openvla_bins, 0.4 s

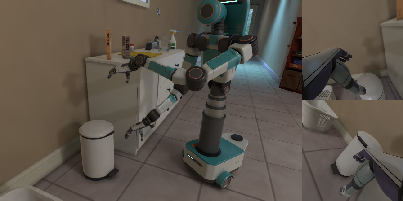R -124 276 1400, -21 93 29, -97 -16 -18, 93, tips 15 -10 122, 21 103 119, 4 105 123, -13 105 119, -28 102 98. L -203 -142 1224, -32 69 65, 93 37 7, 93, tips 15 10 122, 21 -103 119, 4 -105 123, -13 -106 119, -28 -102 98. Camera 1080, 5 -94 -35

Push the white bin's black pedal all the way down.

127 155 138 128 128 128 255 128 128 128 128 128 128 128 128 128 128 128 128 128 128 128 126 155 138 128 128 128 255 128 128 128 128 128 128 128 128 128 128 128 128 128 128 128
